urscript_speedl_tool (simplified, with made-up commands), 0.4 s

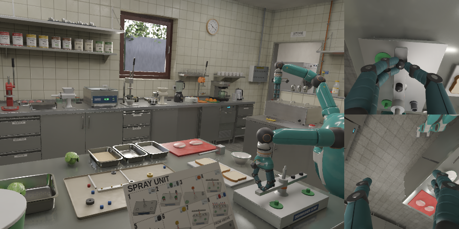R 832 197 2048, 0 100 0, -30 0 -95, 126, tips 0 -75 146, 12 74 147, -12 74 147. L 435 514 1080, 7 100 0, -55 4 84, 8, tips 0 13 145, 12 -14 146, -12 -12 145. Base. Camera 640, 1 19 98, 100 -6 0

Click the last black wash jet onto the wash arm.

right: speedl(in_tool([0.000, 0.000, 0.000, 0.00, 0.00, 0.00]), a=5)
right: rq_move(0)
right: set_thumb([0.000, 0.000, 0.000])
right: set_index([0.000, 0.000, 0.000])
right: set_middle([0.000, 0.000, 0.000])
left: speedl(in_tool([0.000, 0.001, 0.007, 0.00, 0.00, 0.00]), a=5)
left: rq_move(255)
left: set_thumb([0.000, 0.000, 0.000])
left: set_index([0.000, 0.000, 0.000])
left: set_middle([0.000, 0.000, 0.000])
set_base([0.000, 0.000, 0.000])
